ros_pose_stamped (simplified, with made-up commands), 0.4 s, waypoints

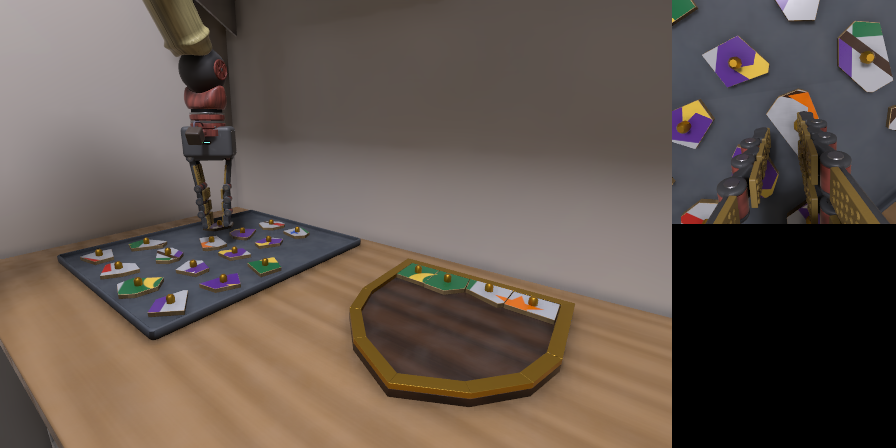R 663 33 69, 0 -1 -100, -48 88 -1, 24. Base. Camera 127 -460 265, 88 37 -29, 39 -92 1
pose: {position: {x: 0.6632, y: 0.0330, z: 0.0686}, orientation: {x: 0.245, y: -0.970, z: 0.004, w: 0.003}}
gripper: {position: 0.0237}
base: {forward: 0.0000, left: 0.0000, turn_left: 0.000}

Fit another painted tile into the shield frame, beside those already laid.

pose: {position: {x: 0.6637, y: 0.0519, z: 0.0539}, orientation: {x: 0.246, y: -0.969, z: 0.000, w: 0.004}}
base: {forward: 0.0003, left: 0.0008, turn_left: 0.000}
